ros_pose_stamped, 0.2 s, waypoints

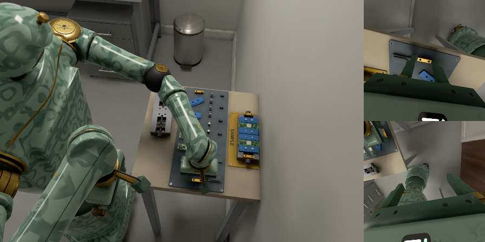R 348 -212 1155, 0 0 -100, 0 -100 0, 110. L 537 -38 880, 1 1 -100, -100 -3 -1, 42. Base. Camera 525 -419 1804, -6 55 -83, 99 13 1
right_pose: {position: {x: 0.3481, y: -0.2122, z: 1.1547}, orientation: {x: -1.000, y: 0.000, z: 0.000, w: 0.000}}
right_gripper: {position: 0.1100}
left_pose: {position: {x: 0.5368, y: -0.0379, z: 0.8803}, orientation: {x: -0.717, y: 0.697, z: 0.000, w: 0.004}}
left_gripper: {position: 0.0424}
base: {forward: 0.0000, left: 0.0000, turn_left: 0.000}

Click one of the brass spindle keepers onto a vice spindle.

right_pose: {position: {x: 0.3484, y: -0.2118, z: 1.1545}, orientation: {x: -1.000, y: 0.000, z: 0.001, w: 0.000}}
left_pose: {position: {x: 0.5364, y: -0.0386, z: 0.8738}, orientation: {x: -0.716, y: 0.698, z: 0.000, w: 0.002}}
base: {forward: 0.0003, left: 0.0000, turn_left: 0.000}
